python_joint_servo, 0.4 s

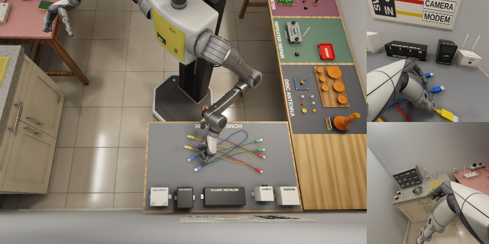R joints -35 109 60 134 -113 70 -40, 491 -338 435, 65 42 -63, 48 -87 -8, 104, tips 9 -10 133, 25 112 135, 7 113 135, -11 113 131. L joints -36 25 3 130 -5 -48 95, 370 471 28, 60 -27 -75, -41 -91 0, 15, tips 16 -29 122, 18 -73 123, 7 -47 80, -11 -43 71. Torso joints 732. Base. Camera 614 567 1277, -25 -22 -94, -71 71 2
right.servo_j([-0.619, 1.901, 1.047, 2.345, -1.964, 1.218, -0.702])
right.gripper.move(0.104)
right.move_thumb(0.009, -0.010, 0.133)
right.move_index(0.025, 0.112, 0.135)
right.move_middle(0.007, 0.113, 0.135)
right.move_ring(-0.011, 0.113, 0.131)
left.servo_j([-0.633, 0.431, 0.054, 2.269, -0.095, -0.831, 1.662])
left.gripper.move(0.015)
left.move_thumb(0.016, -0.029, 0.122)
left.move_index(0.018, -0.073, 0.123)
left.move_middle(0.007, -0.047, 0.080)
left.move_ring(-0.011, -0.043, 0.071)
torso.move(0.732)
base.move(0.000, 0.000, 0.000)

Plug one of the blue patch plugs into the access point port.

left.servo_j([-0.548, 0.386, 0.038, 2.209, -0.148, -0.862, 1.663])
left.move_thumb(0.016, -0.028, 0.122)
left.move_index(0.018, -0.072, 0.123)
left.move_ring(-0.011, -0.044, 0.071)
